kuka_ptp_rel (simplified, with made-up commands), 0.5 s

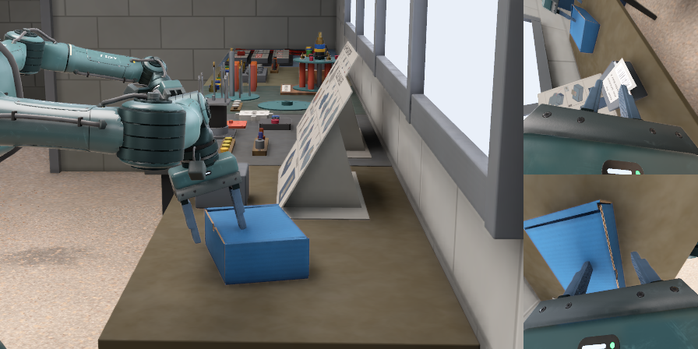R joints 86 23 -93 101 -107 82 -13, 473 -41 871, 24 2 -97, -97 -4 -24, 70. L joints 101 77 -115 68 -26 77 -7, 474 440 943, 26 -78 -57, -17 55 -82, 30. Torso joints 340. Base. Camera 254 -1442 1305, 20 95 -23, 98 -21 0

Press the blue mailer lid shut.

R: PTP_REL {A1 1.64, A2 -0.74, A3 2.05, A4 -2.45, A5 3.59, A6 2.45, A7 0.44}
R: GRIP(64.9)
L: PTP_REL {A1 -5.64, A2 -0.39, A3 0.50, A4 -3.69, A5 8.41, A6 1.36, A7 -6.77}
